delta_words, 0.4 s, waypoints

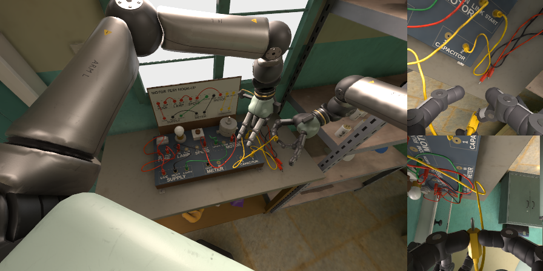R 265 470 368, -82 53 -20, 34 18 -92, 8, tips 0 -15 129, 23 96 134, 0 11 130, -23 96 134. L 214 439 411, 20 98 2, 72 -16 67, 23, tips 0 21 145, 23 -100 131, 0 -19 147, -23 -103 129. Base. Head 22 50. Camera 684, 0 77 64, 100 0 0

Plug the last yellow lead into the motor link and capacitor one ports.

R right 0 close 8t500504498i500500500m500494497r500500500 L right 20 up 32 near 47 tipaway 6 cw 14 tipright 4 close 1t500501500i500497497m500500500r500500500 B500500500
